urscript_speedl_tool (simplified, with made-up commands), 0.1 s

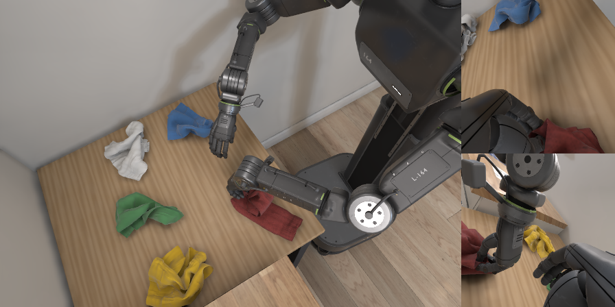R -82 834 483, -6 98 -17, -35 -18 -92, 49, tips 12 8 105, 18 70 106, 3 70 105, -11 71 102, -23 73 92. L -30 939 382, 27 94 -20, 75 -34 -56, 0, tips 11 -42 101, 19 -46 105, 3 -47 106, -10 -40 102, -23 -43 92. Base. Camera 1802, -8 87 48, 100 9 0

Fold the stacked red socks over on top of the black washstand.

right: speedl(in_tool([0.000, 0.000, 0.000, 0.00, 0.00, 0.00]), a=5)
right: rq_move(98)
right: set_thumb([0.000, 0.000, 0.000])
right: set_index([0.000, 0.000, 0.000])
right: set_middle([0.000, 0.000, 0.000])
right: set_ring([0.000, 0.000, 0.000])
right: set_little([0.000, 0.000, 0.000])
left: speedl(in_tool([0.000, -0.008, 0.003, 0.00, 0.00, 0.00]), a=5)
left: rq_move(255)
left: set_thumb([-0.006, 0.085, 0.025])
left: set_index([0.004, -0.056, 0.015])
left: set_middle([-0.004, -0.035, 0.005])
left: set_ring([0.000, -0.036, -0.004])
left: set_little([0.000, -0.036, 0.000])
set_base([0.000, 0.000, 0.00])
